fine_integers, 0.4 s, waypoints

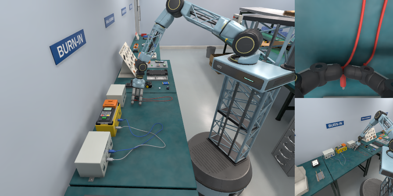R 585 -467 12, 19 0 -98, 41 91 8, 1, tips 0 -14 158, 30 112 167, 0 10 161, -30 112 167. Base. Camera 990 619 756, -35 -76 -55, -90 43 -2
58492,-46712,1167,6293,28878,646,69,0,-1449,15782,3034,11213,16688,0,951,16051,-3034,11236,16676,0,0,0

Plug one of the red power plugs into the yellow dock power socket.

58431,-46670,2534,6293,28778,803,0,0,-1250,15681,3034,10888,16878,0,550,15849,-3034,10736,16965,25,0,-11
